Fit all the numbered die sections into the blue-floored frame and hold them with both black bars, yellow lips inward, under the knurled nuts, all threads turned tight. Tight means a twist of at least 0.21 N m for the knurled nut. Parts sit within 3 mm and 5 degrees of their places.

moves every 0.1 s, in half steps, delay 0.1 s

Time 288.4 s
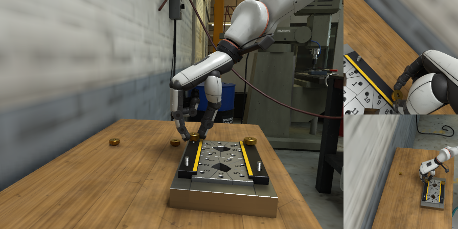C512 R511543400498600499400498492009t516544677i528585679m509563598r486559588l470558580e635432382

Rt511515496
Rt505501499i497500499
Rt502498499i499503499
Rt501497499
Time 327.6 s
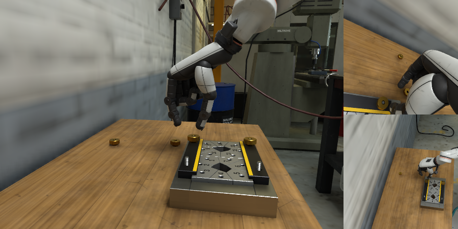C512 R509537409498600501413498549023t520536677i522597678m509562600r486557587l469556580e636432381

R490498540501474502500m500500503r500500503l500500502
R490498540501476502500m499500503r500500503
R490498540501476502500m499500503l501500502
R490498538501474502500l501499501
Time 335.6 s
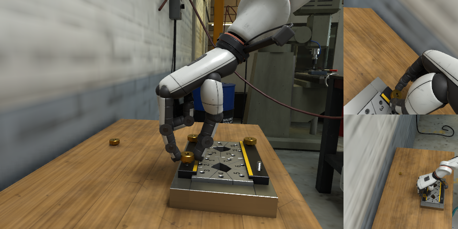C512 R505542366498600499400498492009t524544677i525584679m509564589r486561579l469559572e632432381

R502506499
R502498499
hold
hold
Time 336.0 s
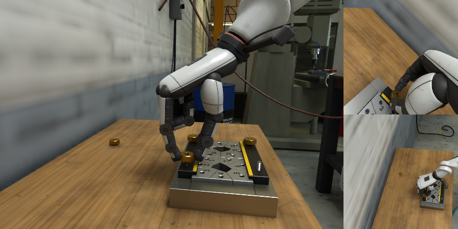C512 R505542366498600499400498492009t524544677i525585679m509564589r486561579l469559572e632432381

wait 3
Rt501506498i501494498m500500502r500499501l500500501
Rt500496500i500504500m500500503r500499503l500499502
Rt498496500i502504500m500499504r500499504l501499503
Rt492498500i507502500m500499504l501499503
Rt486503500i513497500r500500503
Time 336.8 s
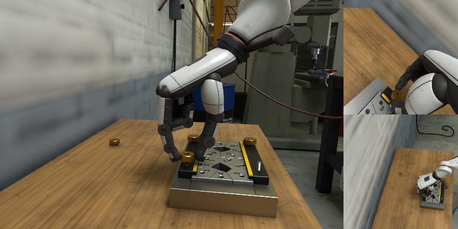C512 R505542366498600499400498492014t524541677i526588679m509564592r486559582l469558574e632432381

Rt484508500i515493500m500500502l501500502
Rt490509500i510492500m500500502r500500502
Rt499510500i502491499m500500502l500500502
Rt507511499i495489497m500500502r500499502
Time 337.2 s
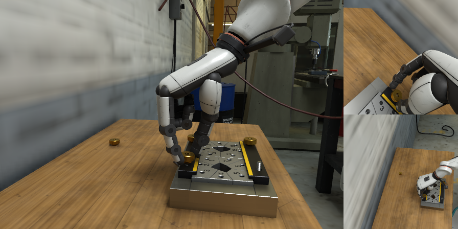C512 R505542366498600499400498492003t506548677i543581679m509563596r486559585l470558577e632432381

Rt510512498i492487496
Rt511508499i494491497
Rt511508499i494492497m500500501
Rt512508499i493492497l501500501
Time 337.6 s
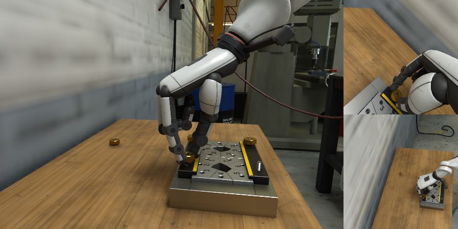C512 R505542366498600499400498492000t508549677i540577679m509563597r486558587l469558578e632432381

Rt513508497i492492496
Rt514509497i491492496r500500501
Rt515510496i492491495
Rt514512497i492489496
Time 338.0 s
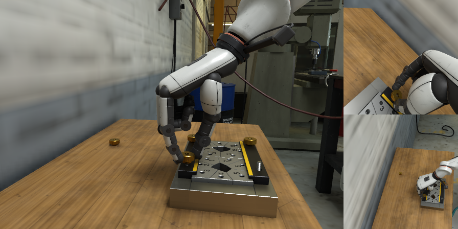C512 R505542366498600499400498492007t515545677i532583679m509563598r486558588l469558579e632432381

Rt513514496i494487496
Rt511515496i496486496m500500501
Rt505501499i497499499
Rt503498499i499502499
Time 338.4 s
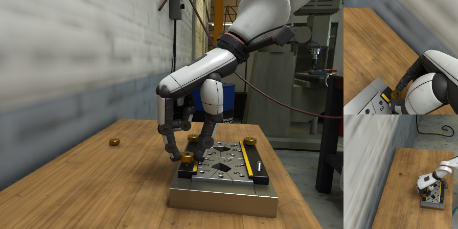C512 R505542366498600499400498492011t526543678i522586679m509563598r486558588l469558579e632432381

Rt501497499i500503499
Rt495498500i505502500
Rt486501500i513499500
Rt481506500i518494500
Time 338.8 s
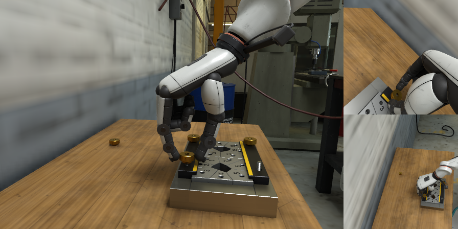C512 R505542366498600499400498492015t524539677i525589679m509563599r486558588l469558579e632432381

Rt483510500i515491500
Rt493510500i507491500
Rt503511499i498489498
Rt510512499i493488497
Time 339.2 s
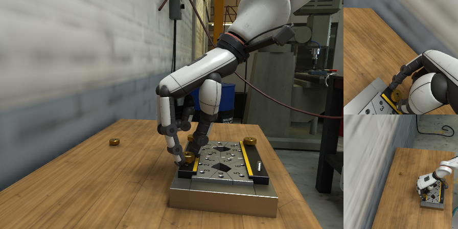C512 R505542366498600499400498492001t506549677i543579679m509563599r486558588l469558579e632432381

Rt512509499i493491497
hold
Rt512508499i494492497
Rt512508498i493492496
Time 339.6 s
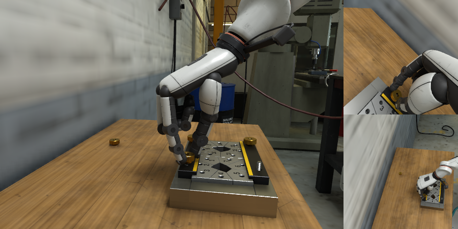C512 R505542366498600499400498492001t509548678i539578679m509563599r486558588l469558579e632432381

Rt514509497i492492496
Rt514510496i491491495
Rt514511496i491490495
Rt513513496i493488496
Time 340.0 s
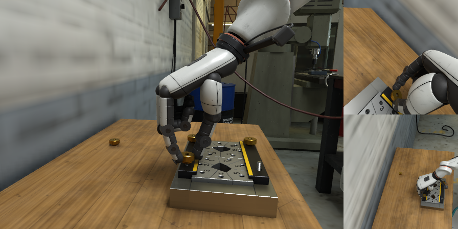C512 R505542366498600499400498492007t516545678i533583679m509563599r486558588l469558579e632432381

Rt511514496i495487496
Rt506501500i496499500
Rt504499499i498502499
Rt502497499i499503499
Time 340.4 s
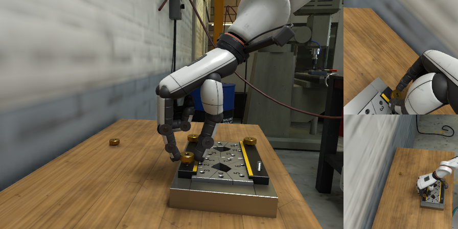C512 R505542366498600499400498492011t526542678i522586679m509563599r486558588l469558579e632432381

Rt498497499i502503499
Rt490499500i510501500
Rt483504500i517496500
R501500502t481509500i517492500
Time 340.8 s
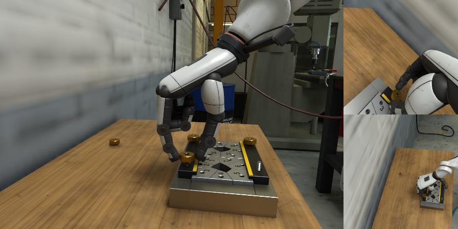C512 R505542366498600499400498492015t521540677i529589679m509563599r486558588l469558579e632432381

Rt488510500i510491500
Rt499510500i501490499
Rt508512499i495488497
Rt511513498i493488496
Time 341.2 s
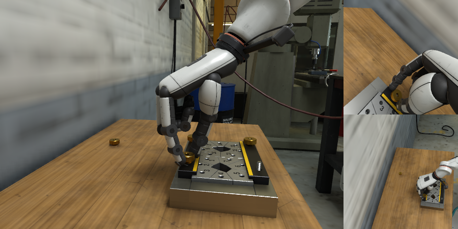C512 R505543366498600499400498492000t506549677i542578679m509563599r486558588l469558579e632432381

Rt511509499i493491497
Rt512508499
Rt513508498i493491496
Rt514509497i492491496
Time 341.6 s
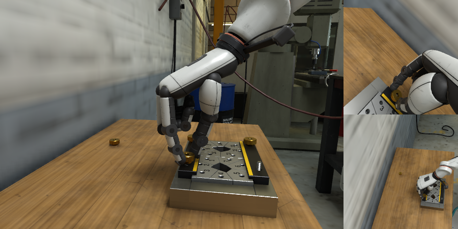C512 R505542366498600499400498492002t509548678i539579679m509563599r486558588l469558579e632432381

Rt515510497i491491496
Rt515512497i491490496
Rt513513496i492489495
Rt511515496i494487496
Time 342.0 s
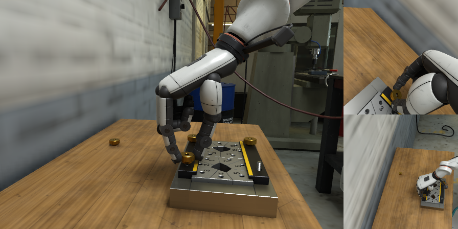C512 R505543366498600499400498492009t520543678i529584679m509563599r486558588l469558579e632432381

Rt509515496
Rt504500499i497501500
Rt503497499i499504499
Rt501497499
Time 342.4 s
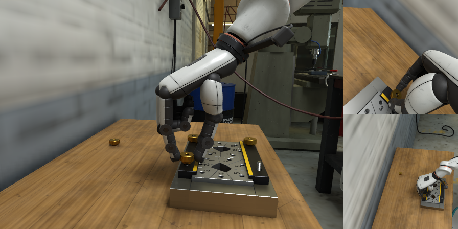C512 R505543367498600499400498492011t526542678i522586679m509563599r486558588l469558579e632432381

Rt494498500i507503500
Rt484502500i514499500
Rt480507500i518494500
Rt485510500i514491500
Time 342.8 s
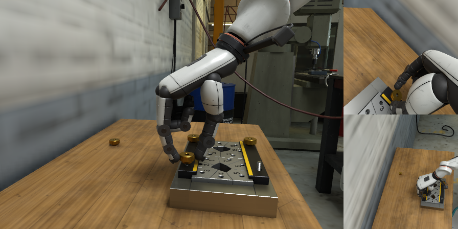C512 R505543366498600499400498492014t516541677i533588679m509563599r486558588l469558579e632432381

Rt495510499i505491499
Rt505511499i496489498
Rt510512499i492487497
Rt511508500i493491498
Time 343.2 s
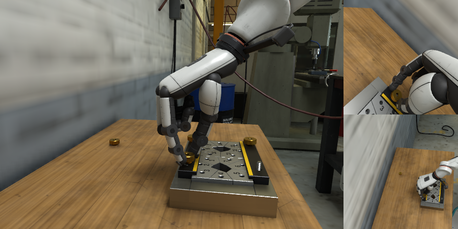C512 R505543366498600499400498492000t507550677i541577678m509563599r486558588l469558579e632432381

Rt511508499
Rt512508498i494492496
Rt513509498i493492496
Rt514509497i492492495
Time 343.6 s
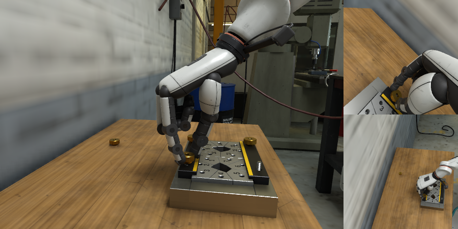C512 R505542366498600499400498492002t510548677i537579679m509563599r486558588l469558579e632432381

Rt515510497i491491496
Rt515512496i492489495
Rt514513496i493488496
Rt512515496
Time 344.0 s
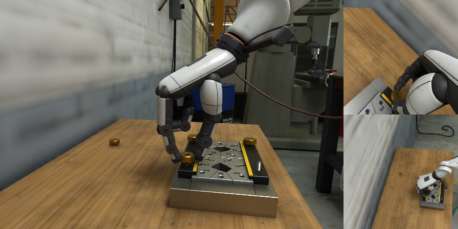C512 R505543366498600499400498492010t519543678i527585679m509563599r486558588l469558579e632432381

Rt507502499i497499499
Rt503499499i498502499
Rt501497499i499503499
R502498499t497498500i504502500
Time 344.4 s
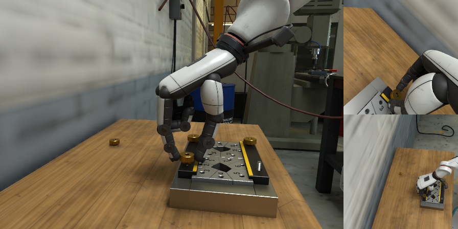C512 R505543366498600499400498492013t527541677i522587679m509563599r486558588l469558579e632432381

Rt488501500i511500500
Rt481506500i517496500
Rt482509500i517492500
Rt491510500i509491500
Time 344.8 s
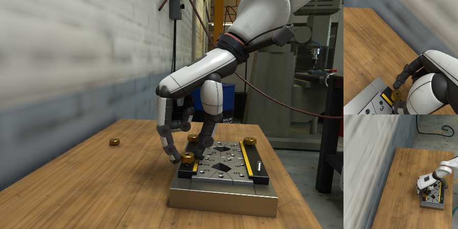C512 R505543366498600499400498492011t512543677i537586679m509563599r486558588l469558579e632432381

Rt501511500i499489499
Rt509512499i493487497
Rt510512498i492488496
Rt511508499i494492497
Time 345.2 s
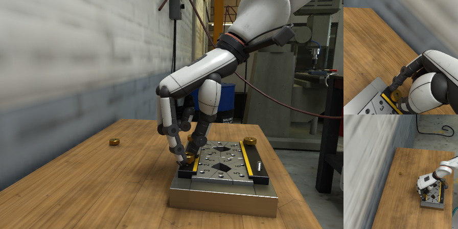C512 R505543366498600499400498492000t507550678i540577679m509563599r486558588l469558579e632432381

Rt512507499i494492497
Rt513507498i493492496
Rt514508497i492492496
Rt515510497i492491496
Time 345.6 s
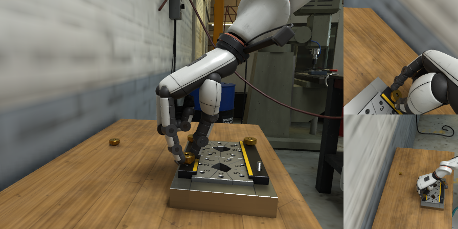C512 R505543366498600499400498492004t511547678i536580679m509563599r486558588l469558579e632432381

Rt514511496i492490495
Rt514513496i493489495
Rt512514496i494487496
hold
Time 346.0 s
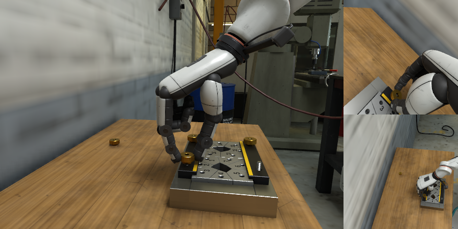C512 R505543366498600499400498492010t522543678i526585679m509563599r486558588l469558579e632432381

Rt505499500i498501500
Rt503497499i499504499
Rt500497499i501504499
Rt491499500i508502500
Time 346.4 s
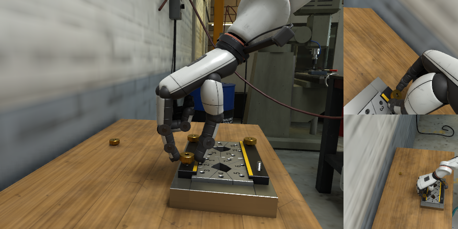C512 R505543366498600499400498492013t528541677i522588679m509563599r486558588l469558579e632432381

Rt483503500i515497500
Rt481508500i518492500
Rt487510500i512491500
Rt497510500i503491499
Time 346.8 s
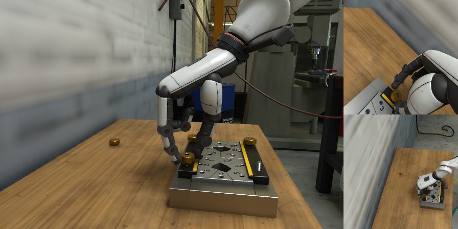C512 R505543366498600499400498492007t509545677i540584679m509563599r486558588l469558579e632432381

Rt506511499i495489498
Rt510513498i492487496
Rt512509499i494490497
Ri494491497
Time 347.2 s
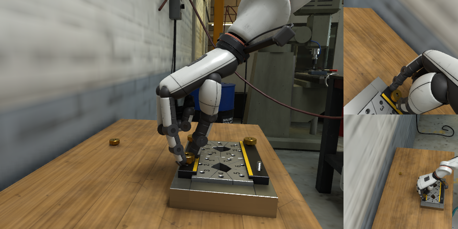C512 R505543366498600499400498492000t508549678i540578679m509563599r486558588l469558579e632432381

Rt512508498i493491496
Rt514509497i492492496
Rt514510496i491491495
Rt514512496i491490495
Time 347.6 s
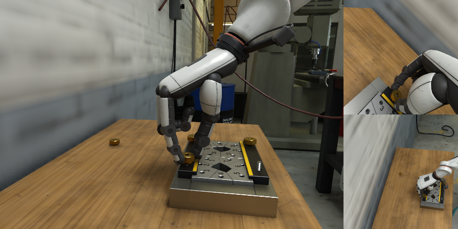C512 R505543366498600499400498492006t513545678i535582679m509563599r486558588l469558579e632432381

Rt513513496i492489495
Rt512514496i494487496
hold
Rt504500500i497500500
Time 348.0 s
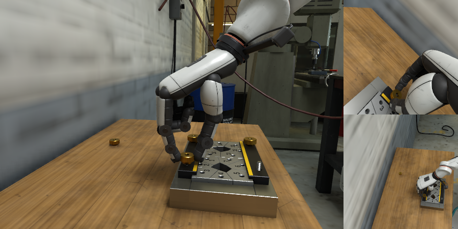C512 R505543366498600499400498492010t525543677i524585679m509563599r486558588l469558579e632432381

Rt502497500i498503500
Rt501497500i499504500
Rt495498499i505503499
Rt487501500i513500500
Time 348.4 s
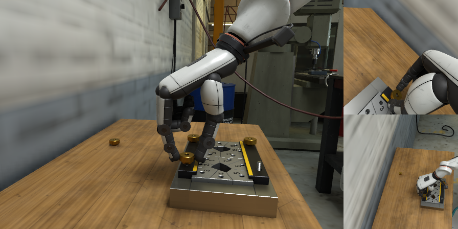C512 R505543366498600499400498492014t527540678i522588679m509563599r486558588l469558579e632432381

Rt481506500i518495500
Rt484509500i516492500
Rt493510499i507491499
Rt503511499i498489498
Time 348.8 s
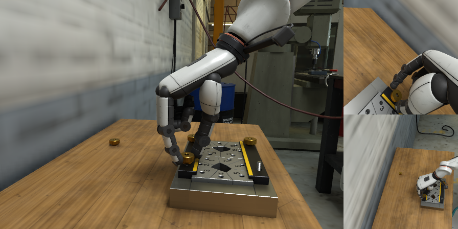C512 R505543366498600499400498492005t507547677i542582679m509563599r486558588l469558579e632432381

Rt509512499i492487497
Rt511509500
Rt511508499i494492497
Rt512508498i494492496
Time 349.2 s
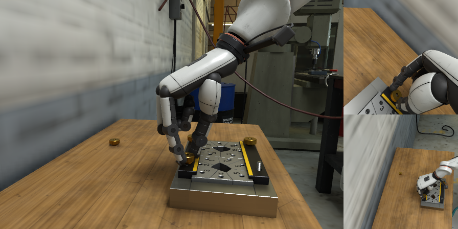C512 R505542366498600499400498492000t508549678i539578679m509563599r486558588l469558579e632432381

Rt513508497i493492496
Rt514509497i492492496
Rt515510497i491491496
Rt515511497i492490496
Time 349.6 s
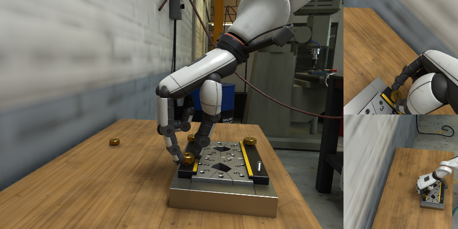C512 R505543366498600499400498492006t513545677i534582679m509563599r486558588l469558579e632432381

Rt514513496i493488496
Rt512515496i495486496
Rt507502499i495499499
Rt504499499i498501499
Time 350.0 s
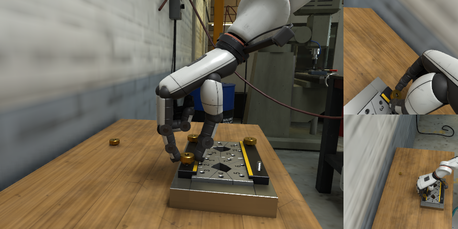C512 R505543366498600499400498492011t526542678i523586680m509563599r486558588l469558579e632432381

Rt502497499i499503499
Rt498498500i502503500
Rt490500500i510501500
Rt482505500i517496500
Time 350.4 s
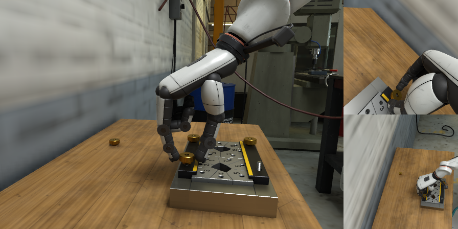C512 R505543366498600499400498492015t526539677i523589679m509563599r486558588l469558579e632432381

Rt481509500i517492500
Rt488510500i510491500
Rt499510499i501490498
Rt507512499i494488497
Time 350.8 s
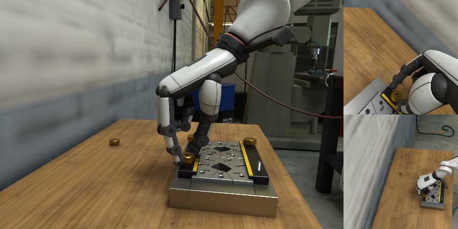C512 R505543366498600499400498492004t506547677i542582679m509563599r486558588l469558579e632432381

Rt510512498i492488496
Rt511508499i494492498
Rt512507499i494492497
Rt513507498i494492496
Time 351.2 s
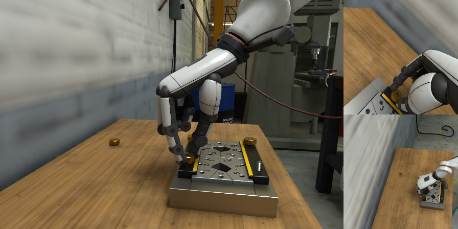C512 R505543366498600499400498492000t508549677i539578679m509563599r486558588l469558579e632432381

Rt513508498i492492496
Rt514510497i491492496
Rt514511497i491491496
Rt514513496i493489496
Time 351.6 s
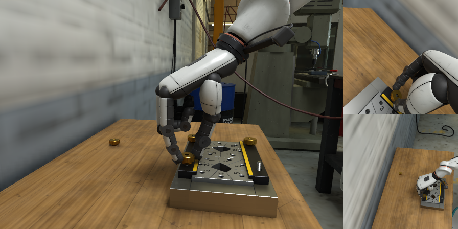C512 R505543366498600499400498492007t516545678i531583679m509563599r486558588l469558579e632432381

Rt512514496i495487496
Rt510515496
Rt505500499i497500499
R502500499t504497499i499503499
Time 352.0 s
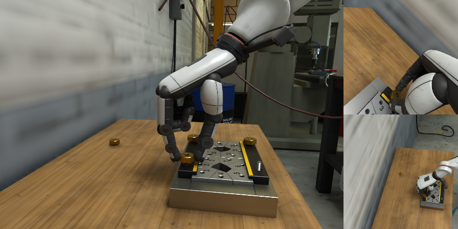C512 R505543366498600499400498492010t525543678i523585679m509563599r486558588l469558579e632432381

Rt501497499i500504499
Rt494498500i507502500
Rt484502500i514498500
Rt480507500i518493500
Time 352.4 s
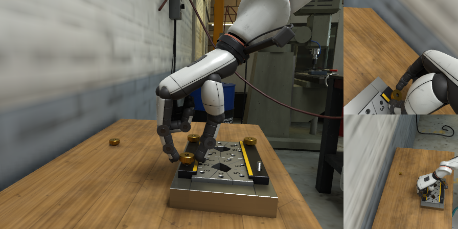C512 R505543366498600499400498492015t523540677i526589679m509563599r486558588l469558579e632432381

Rt485510500i514491500
Rt495510500i505491500
Rt505511499i496489498
Rt510513498i492487496
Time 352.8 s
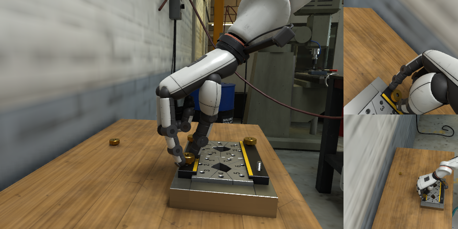C512 R505543366498600499400498492001t506549678i542579679m509563599r486558588l469558579e632432381

Rt511509499i493491497
Rt512508499
Rt512508498i493492496
Rt513509498i493491496
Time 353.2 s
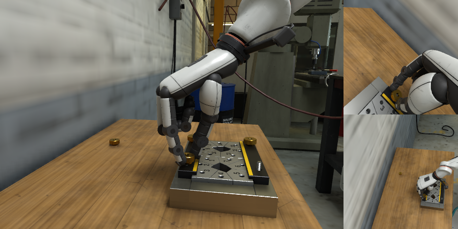C512 R505543366498600499400498492002t509548678i539579679m509563599r486558588l469558579e632432381

Rt514510497i492491496
Rt514511497i491490496
Rt514513496i492489496
Rt512514495i493488495
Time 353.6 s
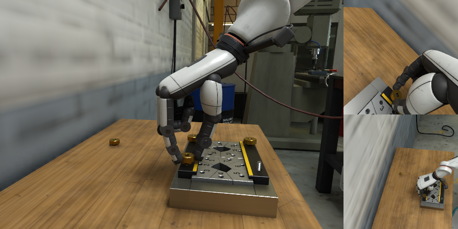C512 R505543366498600499400498492009t519543678i530584680m509563599r486558588l469558579e632432381

Rt510515495i496487495
Rt504501499i496500499
Rt502498500i498503500
Rt501497500i499504500
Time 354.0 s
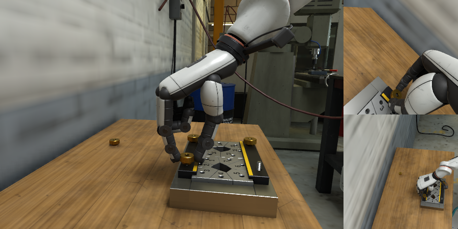C512 R505543366498600499400498492011t526542677i522586679m509563599r486558588l469558579e632432381

Rt497497500i504503500
Rt488500500i511500500
Rt481505500i517495500
Rt482509500i516492500
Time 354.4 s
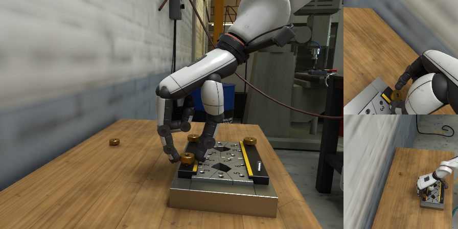C512 R505543366498600499400498492014t519540677i530588679m509563599r486558588l469558579e632432381

Rt491510499i509491499
Rt502511499i500490498
Rt509512499i494488497
Rt510512499i492488497
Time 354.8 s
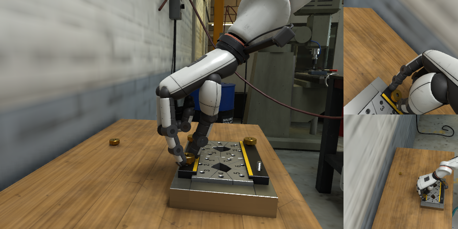C512 R505543366498600499400498492000t507550677i541577678m509563599r486558588l469558579e632432381

Rt511508499i493491497
Rt512508499i494492497
Rt513508498i493492496
R501500502t514508497i492492496
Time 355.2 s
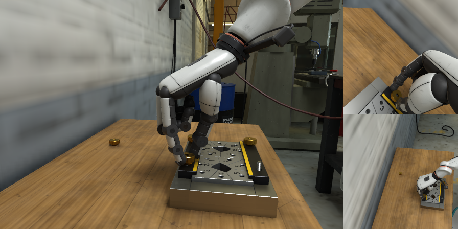C512 R505543366498600499400498492001t509548678i538579679m509563599r486558588l469558579e632432381

Rt515509497i491491496
Rt515511496i491490495
Rt514513496i493488495
Rt512515496i495487496
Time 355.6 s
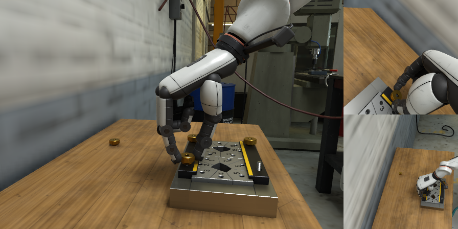C512 R505543366498600499400498492010t519542678i528585679m509563599r486558588l469558579e632432381

Rt509516496
Rt503500500i498501500
Rt501497499i499504499
Rt498497499i501504499
